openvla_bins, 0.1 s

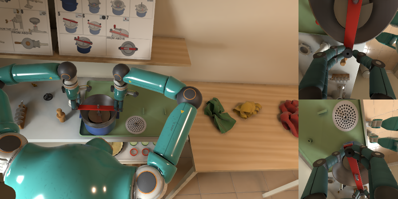R -145 29 1040, -13 60 79, -16 77 -62, 15, tips 0 -16 145, 12 16 146, -12 17 147. L -356 25 1011, -13 60 79, 13 80 -58, 17, tips 0 18 145, 12 -15 147, -12 -16 146. Base. Camera 1033, 13 -60 -79

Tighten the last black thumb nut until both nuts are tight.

129 128 128 123 155 163 0 128 128 128 128 128 128 128 128 128 128 128 128 122 154 161 4 128 128 128 128 128 128 128 128 128 128 128 128
